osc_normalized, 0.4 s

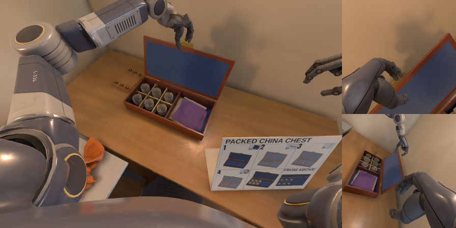R 428 -361 1198, 15 21 -97, 55 79 26, 42, tips 15 18 125, 24 75 125, 6 75 125, -10 40 66, -21 39 60. L 676 44 1138, 16 -10 -98, -83 52 -19, 40, tips 14 -19 125, 24 -74 125, 6 -75 125, -10 -40 66, -21 -39 59. Base. Head 9 59. Camera 101 9 1478, 51 8 -86, 16 -99 0

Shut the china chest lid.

[0.000, 0.000, 0.000, 0.000, 0.000, 0.000, 0.13, 0.000, 0.000, 0.000, 0.000, 0.000, 0.000, 0.000, 0.000, 0.000, 0.000, 0.000, 0.000, 0.000, 0.000, 0.000, 0.277, -0.036, 0.037, -0.011, -0.021, 0.290, 0.16, 0.000, 0.000, 0.000, 0.000, 0.000, 0.000, 0.000, 0.000, 0.000, 0.000, 0.000, 0.000, 0.000, 0.000, 0.000, 0.000, 0.000, 0.000, 0.000, 0.000]
